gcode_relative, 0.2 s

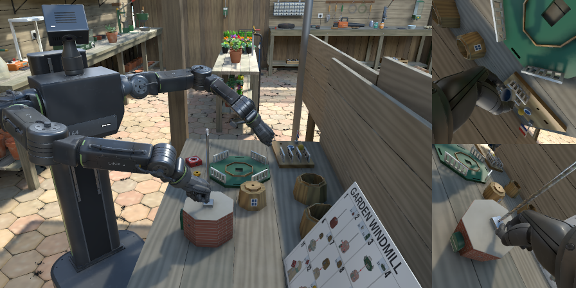R 600 107 123, 1 0 -100, 25 97 1, 0, tips 29 54 86, 18 36 53, 4 34 54, -8 32 49, -19 32 46. L 427 617 124, -20 80 -56, -84 16 53, 16, tips 13 -20 104, 13 -59 105, 5 -38 53, -8 -35 47, -18 -35 43. Base. Camera 1224 -362 676, -69 59 -42, 66 75 -1

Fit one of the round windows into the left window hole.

T1 G91 G1 X0.3 Y0.1 Z-1.6 A-0.1 B0.2 C-0.2 S0.0
T2 G91 G1 X4.5 Y-28.1 Z-0.1 A3.0 B4.2 C-10.4 S0.7
